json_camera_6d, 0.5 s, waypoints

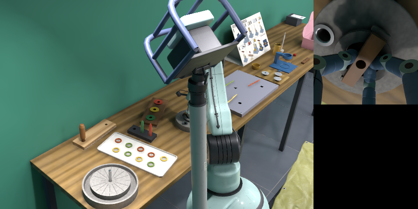R 188 58 1928, -11 87 48, 58 -33 74, 13, tips 0 -20 145, 6 10 142, -5 10 141. Base. Camera 1140, 4 -84 -54
{"arm": {"position": [0.188, 0.058, 1.928], "rotation": [-0.807, -0.361, 0.467, 0.579, -0.332, 0.744], "gripper": 0.013, "thumb": [0.000, -0.020, 0.145], "index": [0.006, 0.010, 0.142], "middle": [-0.005, 0.010, 0.141]}, "base": [0.000, 0.000, 0.000]}

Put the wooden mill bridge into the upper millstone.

{"arm": {"position": [0.188, 0.047, 1.921], "rotation": [-0.807, -0.353, 0.473, 0.579, -0.319, 0.750], "gripper": 0.042, "thumb": [0.000, -0.040, 0.146], "index": [0.027, 0.020, 0.145], "middle": [-0.026, 0.019, 0.145]}, "base": [0.000, 0.000, 0.000]}
